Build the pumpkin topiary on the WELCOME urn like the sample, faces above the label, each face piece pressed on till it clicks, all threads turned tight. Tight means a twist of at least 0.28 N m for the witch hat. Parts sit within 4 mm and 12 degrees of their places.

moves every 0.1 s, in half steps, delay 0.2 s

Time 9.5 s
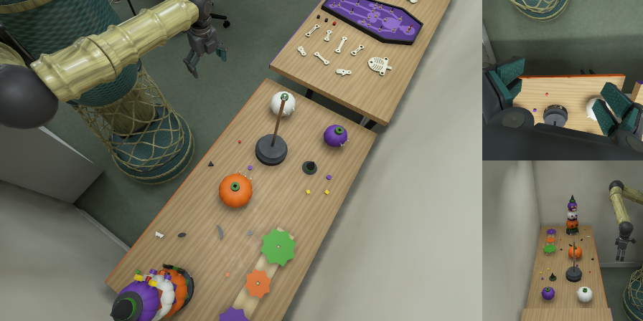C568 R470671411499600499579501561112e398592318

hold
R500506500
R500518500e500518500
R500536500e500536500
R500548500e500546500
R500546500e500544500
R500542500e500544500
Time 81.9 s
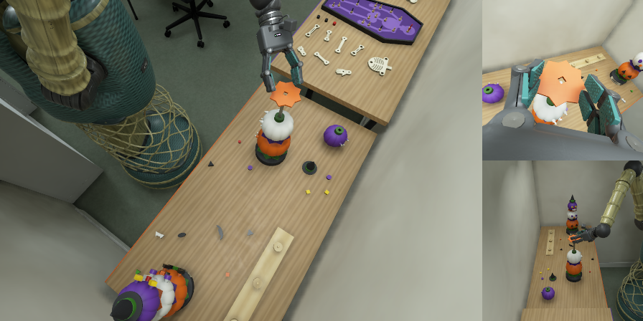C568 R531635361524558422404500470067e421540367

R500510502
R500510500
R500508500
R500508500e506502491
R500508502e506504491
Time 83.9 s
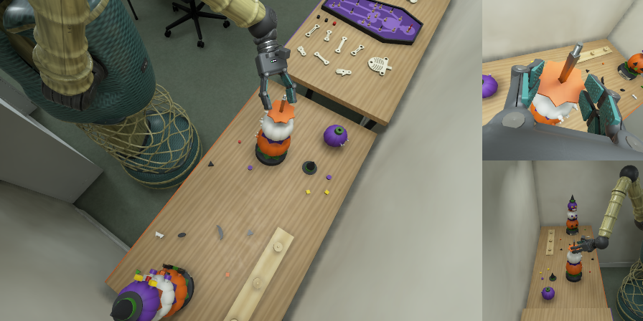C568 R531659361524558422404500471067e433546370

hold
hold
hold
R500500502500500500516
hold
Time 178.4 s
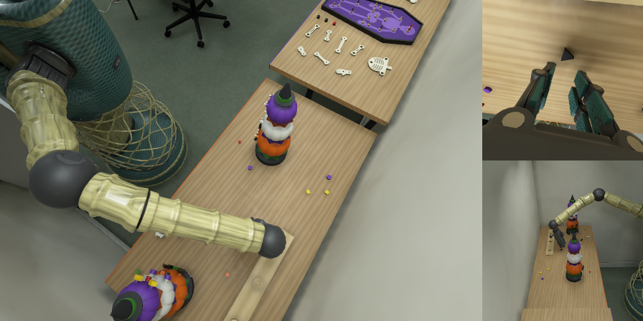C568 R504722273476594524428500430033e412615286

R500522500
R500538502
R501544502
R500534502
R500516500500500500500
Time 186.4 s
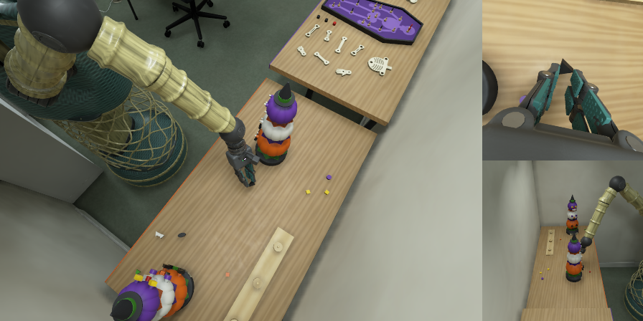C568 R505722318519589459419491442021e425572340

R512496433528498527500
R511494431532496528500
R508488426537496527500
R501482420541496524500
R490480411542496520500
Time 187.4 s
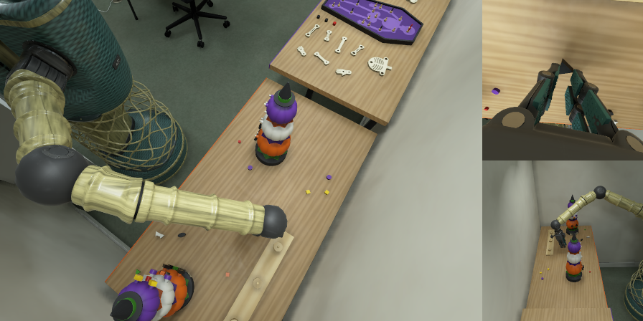C568 R506718277478596519428497431021e410612286

R500550500
R499530504
R500510502500500500500
hold
hold
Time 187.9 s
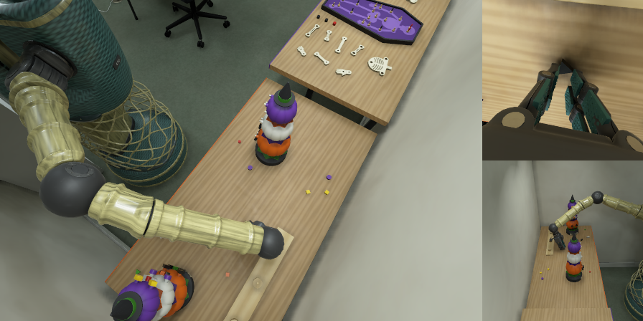C568 R504731272476594524428500430021e413623283

hold
R500500502498500500513
hold
R500500502500500500500
hold
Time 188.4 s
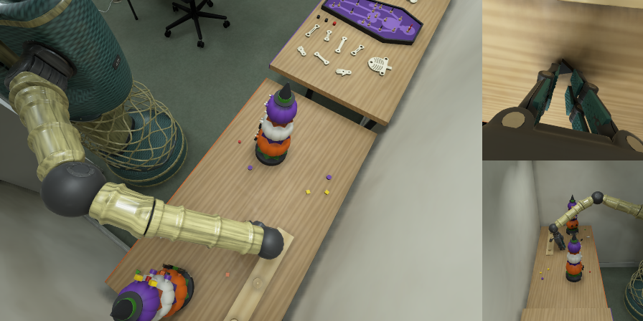C568 R504731272476594524428499430021e413623283

R500490502
R500478502
R504468501498508500500
R507464504494524499500
R509470504488538497500
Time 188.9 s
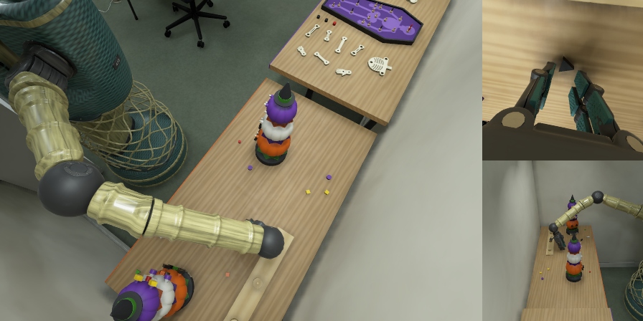C568 R504729272476594524428499431034e412622283

R511480505487548495500
R512490503487554493500
R512494501487556493500
R513496497490554491500
R513496497492554490500
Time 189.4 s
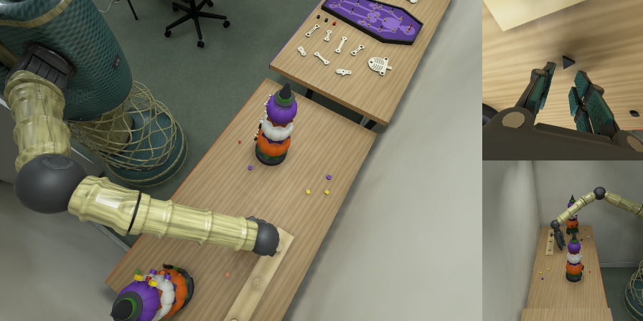C568 R507724273488597522408497461034e408614283

R512496495494556490500
R512496495496556491500
R510498494498556493500
R510498494499558494500e492478506
R507498496501558494500
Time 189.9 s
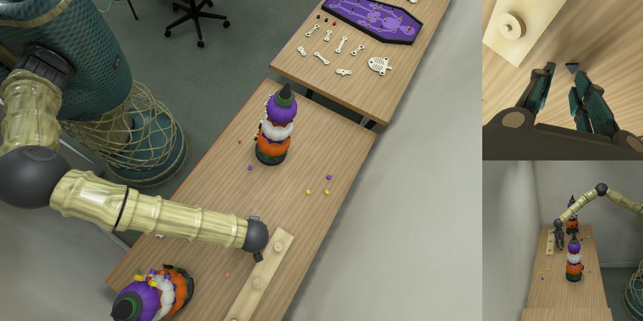C568 R510723271508598516402505517034e404606284

R505496497506558493500
R504494499507558496500
R500494500509558496500
R499492504509558496500
R495494505512558495500
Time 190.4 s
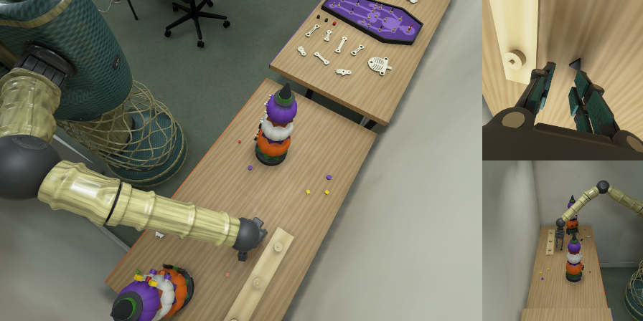C568 R512723270519597512422508562034e403600287

R494492507512554495500
R492494506510550494500
R494496507507540496500
R494500507507526498500
R497502503505514497500
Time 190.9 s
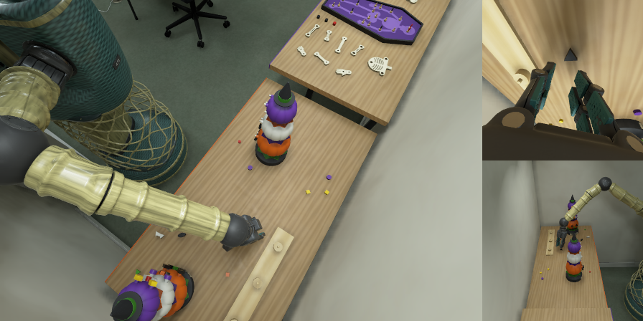C568 R511721271531595509467502594034e402592291

R498502501
hold
hold
hold
hold
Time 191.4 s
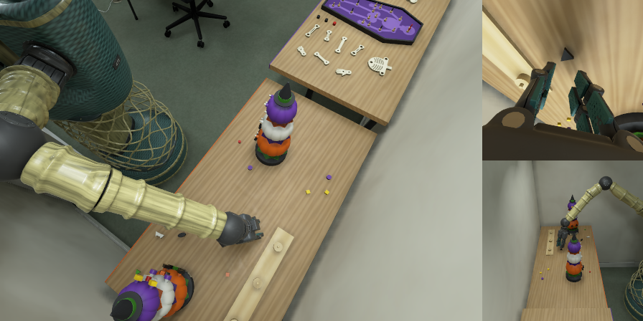C568 R510721272533594508476500597034e402590292

R500510500
R500524502
R500538502
R500544500
R500534500
R500518502
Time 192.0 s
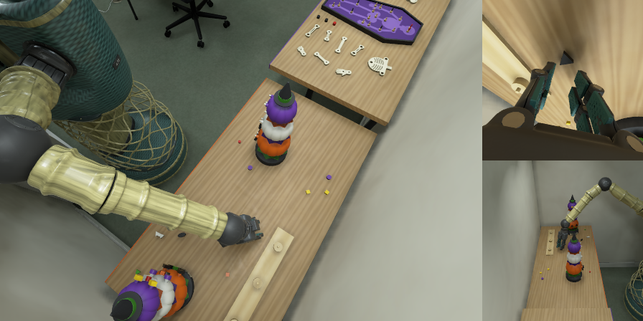C568 R510726272533594508476500597034e404593291

hold
hold
R500498502498500500479
hold
hold
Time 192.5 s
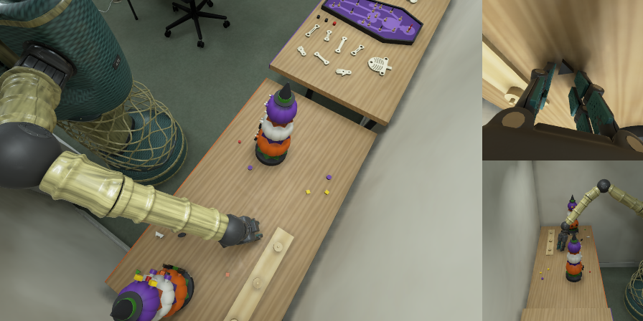C568 R510731272533594508476500597034e405596290

hold
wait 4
R500496502
hold
hold
hold
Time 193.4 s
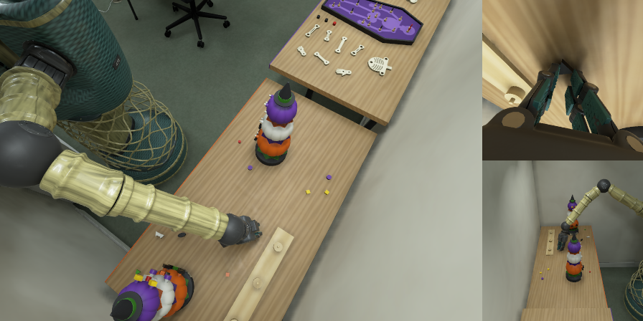C568 R510731272533594508476501597021e405595291

R500486500
R499470504500502500500
R496442516498508500500
R494426532494514499500
R492432551491526496500
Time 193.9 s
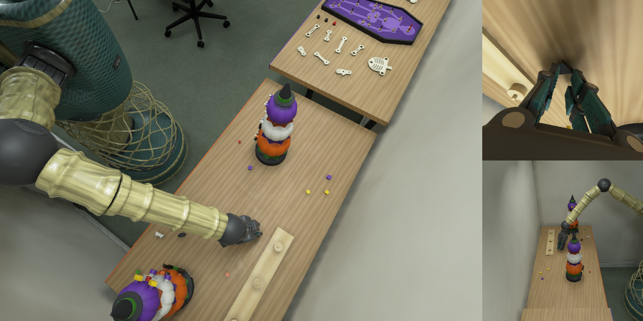C568 R510728272534594507476501597021e404593292

R486454567490536491500
R485472570491540487500
R485484564491542486500
R485490562492544482500
R487492565492546475500
